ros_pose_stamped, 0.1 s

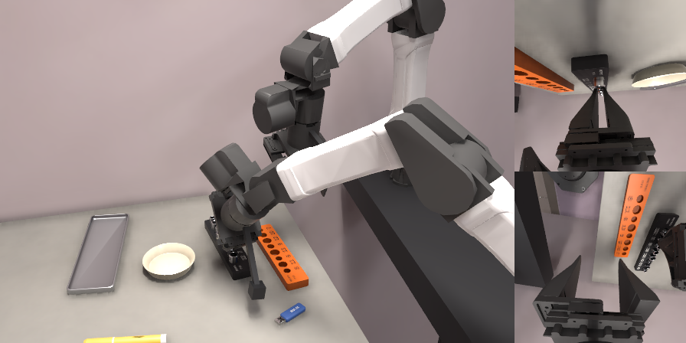R 320 -173 119, 1 -21 -98, 99 15 -2, 66. L 466 -146 33, 18 -72 -67, 97 23 1, 10. Camera 533 616 589, -13 -88 -46, -99 15 0
right_pose: {position: {x: 0.3196, y: -0.1731, z: 0.1194}, orientation: {x: 0.649, y: 0.754, z: -0.078, w: 0.071}}
right_gripper: {position: 0.0660}
left_pose: {position: {x: 0.4664, y: -0.1457, z: 0.0335}, orientation: {x: 0.568, y: 0.715, z: -0.249, w: 0.322}}
left_gripper: {position: 0.0097}

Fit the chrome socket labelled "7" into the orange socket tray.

right_pose: {position: {x: 0.3195, y: -0.1732, z: 0.1194}, orientation: {x: 0.649, y: 0.754, z: -0.078, w: 0.071}}
left_gripper: {position: 0.0000}
